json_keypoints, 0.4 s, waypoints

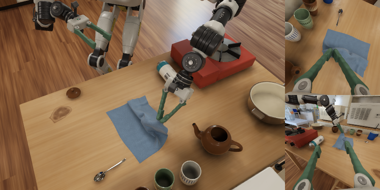R 447 131 930, 33 92 -23, 94 -28 20, 88. L 695 483 819, 52 -28 -81, -48 -88 -1, 2. Camera 1180 557 1559, -60 -19 -78, -30 95 0
{"right": {"points": [407.8, 21.3, 958.0, 396.1, 146.5, 919.1, 497.7, 115.9, 940.6]}, "left": {"points": [632.9, 516.4, 916.1, 690.0, 473.9, 818.9, 700.3, 492.9, 819.0]}}

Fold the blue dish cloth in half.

{"right": {"points": [431.0, 100.2, 921.2, 432.2, 217.7, 871.3, 513.6, 189.2, 881.9]}, "left": {"points": [638.4, 524.4, 917.7, 691.6, 478.5, 819.9, 703.3, 497.0, 819.9]}}
